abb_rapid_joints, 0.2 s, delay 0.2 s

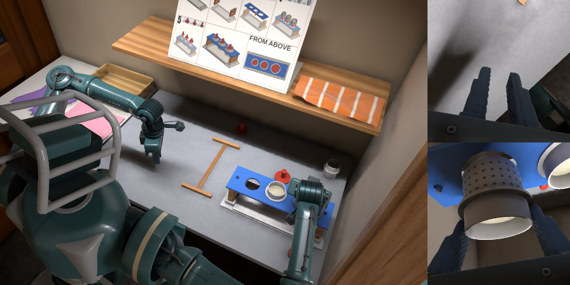R joints 109 100 -91 111 86 -70 12, 432 -498 174, 62 0 -78, 0 100 0, 67. L joints 111 17 -95 107 -70 85 24, 361 1 135, 0 0 -100, -90 -43 0, 20. Torso joints 297. Base. Camera -222 -481 1012, 62 29 -73, 45 -89 3
T_ROB_R: MoveAbsJ [109.3,99.7,-90.7,111.0,85.9,-70.2,11.8], vmax, fine, tool0;
T_ROB_R: g_MoveTo 67.1;
T_ROB_L: MoveAbsJ [111.3,16.9,-95.2,106.7,-69.9,85.5,23.6], vmax, fine, tool0;
T_ROB_L: g_MoveTo 20.1;
Set_torso [297.2];
Set_base [0.0,0.0,0.0];

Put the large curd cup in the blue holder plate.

T_ROB_R: MoveAbsJ [108.4,100.4,-91.6,111.5,85.4,-68.5,11.8], vmax, fine, tool0;
T_ROB_R: g_MoveTo 57.2;
Set_base [0.0,0.1,0.0];
